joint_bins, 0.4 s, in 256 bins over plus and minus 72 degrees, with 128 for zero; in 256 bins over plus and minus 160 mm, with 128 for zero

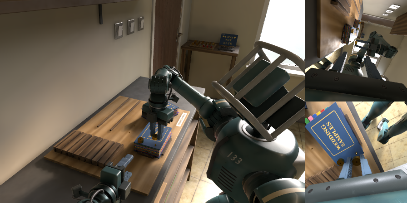R joints 117 46 -82 119 -59 103 -149, 328 -155 113, 0 0 -100, -74 67 0, 22. L joints 92 42 -86 87 -11 71 9, 432 38 138, -41 -90 -17, -7 -16 99, 50. Torso joints 221. Base. Camera 419 540 625, -9 -88 -47, -100 8 4

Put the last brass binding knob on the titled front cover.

126 130 124 134 124 123 129 38 128 128 128 128 128 128 128 116 128 128 128 128
